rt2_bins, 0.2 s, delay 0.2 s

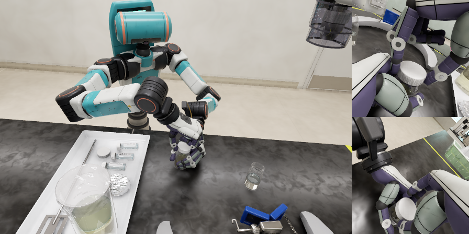R 654 -225 87, 0 -1 -100, 57 82 -1, 37, tips 12 15 122, 27 67 123, 7 68 124, -8 29 64, -17 31 56. L 655 -256 35, -1 -90 -43, -100 2 0, 15, tips 22 -28 120, 22 -57 120, 5 -58 121, -8 -28 60, -19 -31 56. Camera 996 -593 557, -59 55 -58, 66 75 4

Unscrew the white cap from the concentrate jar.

0 128 128 139 129 128 114 119 130 125 128 128 136 127 127 134 127 128 128 131 128 128 132 128 128 128 128 128 128 158 125 136 129 129 114 130 129 115 129 128 127 134 129 127 131
